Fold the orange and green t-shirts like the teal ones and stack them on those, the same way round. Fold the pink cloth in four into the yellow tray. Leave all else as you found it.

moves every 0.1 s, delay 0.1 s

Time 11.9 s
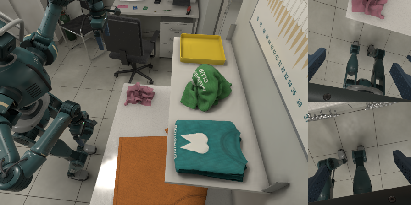C551 R417710365501600500494500400110e383666297 L441632449501600499495499400110e384597495

hold
B501498500
B503494500
B507488500
B511482500
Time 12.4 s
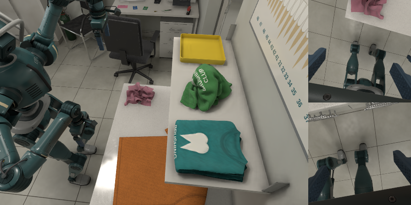C551 R417710363501600500494500400110e383666297 L442632448501600499495499400110e385597494

B514476500
B517472500
B519468501
B521465501
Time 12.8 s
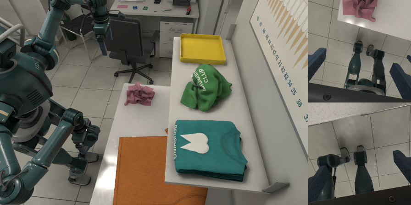C551 R423710353501600500494500400110e388666287 L448632437501600499495499400110e390597485

B521464501
B522463500
B521464500
B521465500
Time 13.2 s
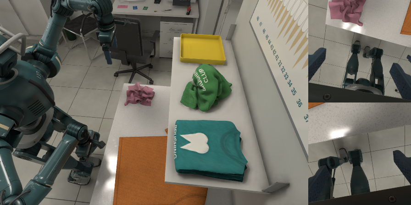C551 R431710337501600500495500400110e396666272 L456632421501600499495499400110e397597469

B519468500
B517471500
B515475501
B512480501
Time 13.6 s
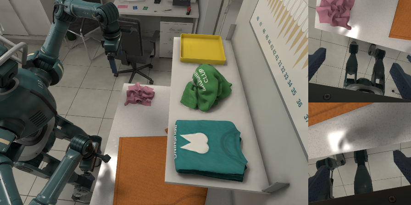C551 R438710324501600500495500400110e404666258 L463632408501600500495500400110e405597455

B508486500
B504492500
hold
hold
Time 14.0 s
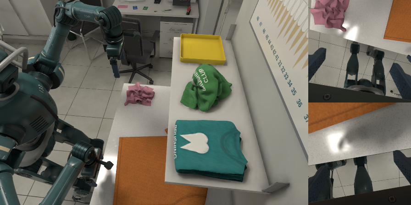C551 R441710318501600500495501400110e407666251 L466632402501600500495500400110e408597449

B501499500
hold
B502497500
B503496500
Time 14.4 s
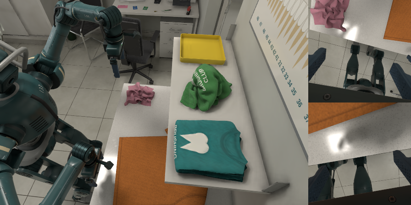C551 R442710318501600500495500400110e407666251 L466632402501600499495499400110e408597448

B504494500
B503494500
B503494500
B504493500
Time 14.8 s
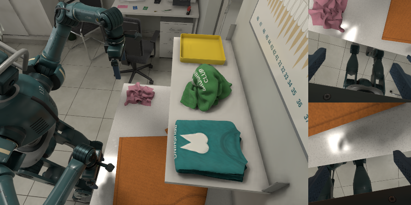C551 R443710316501600500495500400110e409666249 L467632400501600499495500400110e410597446

B505492500
B505492500
B505492500
B505492500
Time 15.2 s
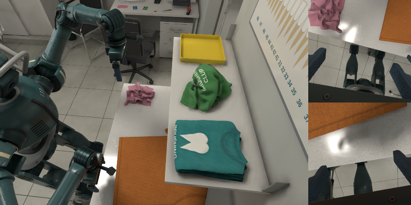C551 R444710313501600500495500400110e410666245 L469632397501600499495500400110e411597443

B505491500
B505490500
B506490500
B506491500
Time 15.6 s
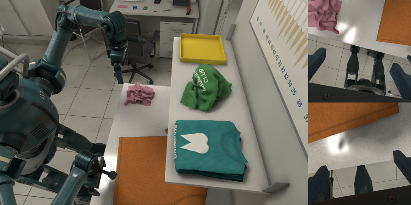C551 R446710309501600500495500400110e412666242 L470632393501600499495499400110e413597439

B506491500
B505490500
B505490500
B506490500
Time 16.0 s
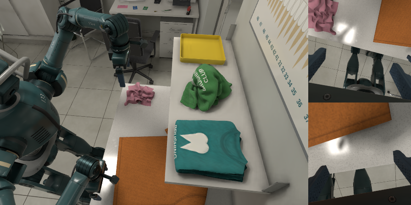C551 R449710304501600500495500400110e414666238 L473632389501600499495499400110e415597435

B506491500
B505492500
B505492500
B505492500
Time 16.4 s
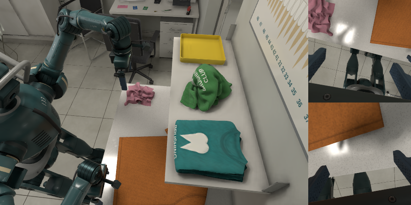C551 R451710301501600500495500400110e416666234 L475632385501600499495499400110e417597431

B504492500
B504493500
B504494501
B503495501
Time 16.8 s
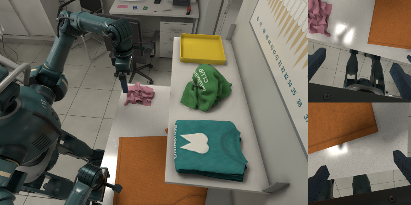C551 R452710297501600500495500400110e418666230 L477632381501600499495499400110e419597428

B503495500
B502496499
B502497500
B501498500
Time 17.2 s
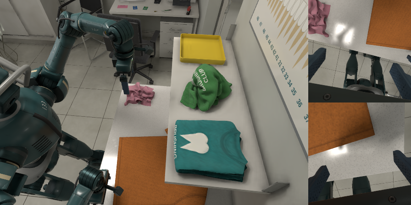C551 R453710295501600500495500400110e419666228 L478632380501600499495500400110e420597426

hold
B501499500
hold
hold
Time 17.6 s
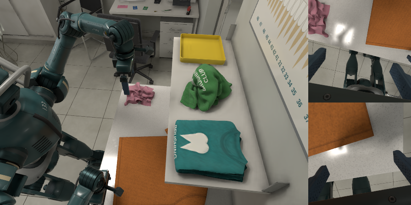C551 R454710295501600500495500400110e420666228 L478632379501600499495499400110e421597425

hold
hold
hold
hold
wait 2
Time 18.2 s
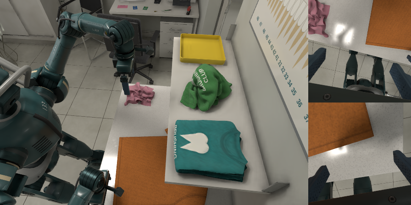C551 R454710295501600500495500400110e420666228 L478632379501600499495499400110e421597425

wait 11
R500499507500500499495 L501512501500500498495e501505510
R501499514500499498488 L502524502500500495489e502509520
R501499520 L503533503500500493500
R502498522500499498491 L505536503499500492492
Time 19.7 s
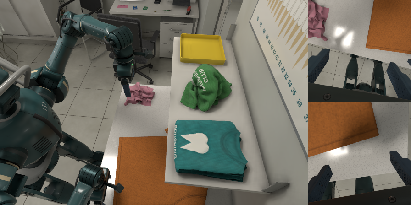C551 R454710299502600500496500400098e422666229 L479639380505600500495500400099e421598429

R502498523500499497500 L506540503499501491500
R502498525500499497491 L507542504499501490491
R502499528500499497500 L509544504500500489500e504517520
R503499530500499497490 L511545504500500489490e508521520
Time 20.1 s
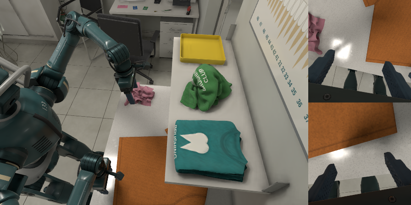C551 R454709309506600500497500400082e429666236 L481656381519598499495500400082e421603437

R503500531500499496500 L512546503499500488500e507519516
R503500532500499496488 L513547503499500488490e507517513
R503500532500499496500 L516547504500500487500e512522512
R504499532500499496493 L520547504500498486491e516527510
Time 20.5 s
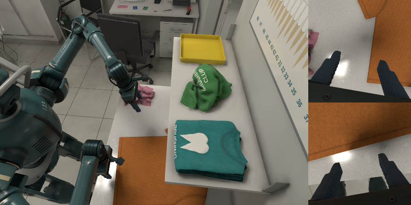C551 R455709322511599500498500400061e437667246 L487675383535594498495500400063e424610444

R504500533500499497500 L526547504499497485500e520532507
R504501533500499497495 L532546503499497485491e523536502
R504503533500499496500 L537542503500497485500e523533497
R505504532500499496495 L540538503500496486494e523536494
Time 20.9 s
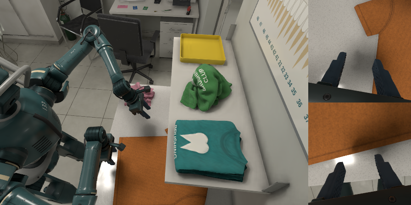C551 R457709336516599500500500400051e444666259 L498695384553585499498500400046e432623447

R505505530501498497500 L541531502500497487500e520532492
R506506529501499497496 L540526502500497489500
R505506528500499497500 L540521502500498492500
R505506527500499497496 L540517501500499495497
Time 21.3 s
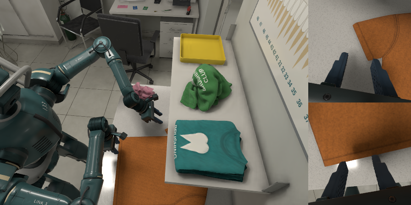C551 R459711347520598500501500400042e448667271 L512706385565576501502500400040e441636444

R505507524500499497500 L539513501501500497500
R505507522501499497500 L537510500501500497500
R504506519 L534507500
R503505516500500498500 L530505501500500498500
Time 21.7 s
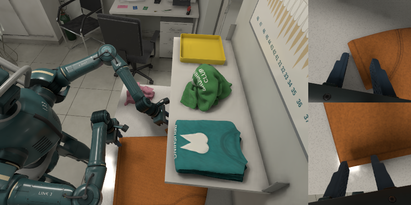C551 R461714358524597501503500400038e449667282 L530713385570572502503500400037e446643437

R502502510 L519502501
R501500504500500499497
hold
R500500499
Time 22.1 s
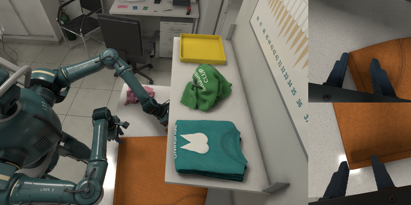C551 R461715362526597500503500400038e450668286 L536714385571571502503500400037e449645433

hold
hold
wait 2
R500502500 L501502499
R500505500 L502505499
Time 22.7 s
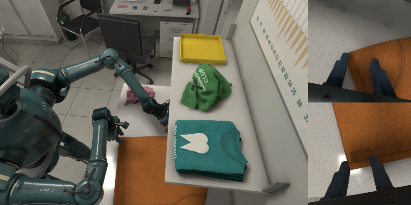C551 R461715362526597500503500400035e449668286 L536714385571571502503500400037e449645433

R499508500 L502509498
R499510500 L503512498
R499511500 L503513498
R500511500 L503513498
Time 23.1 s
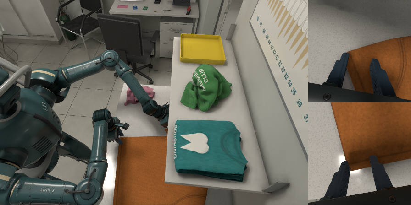C551 R461718362526597500503500400035e449669286 L537717384571571502503500400037e450647432

R500509500 L503510498
R499506500 L502508498
hold
L500501500500500500497
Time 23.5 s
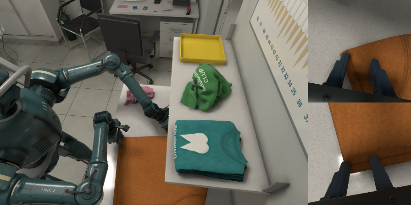C551 R461722362526597500503500400035e449671286 L538722383571571502503500400037e451650430

hold
hold
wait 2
R500503500 L501501500
R500505500 L501503500
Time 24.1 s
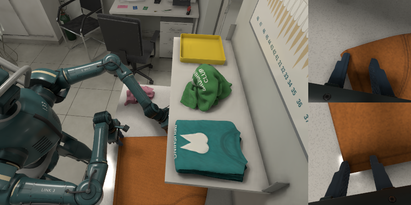C551 R461722362526597500503500400035e449671286 L538722383571571502503500400034e451651430

R500507499 L501504500
R501506500 L500505500
R501504500
R500503500
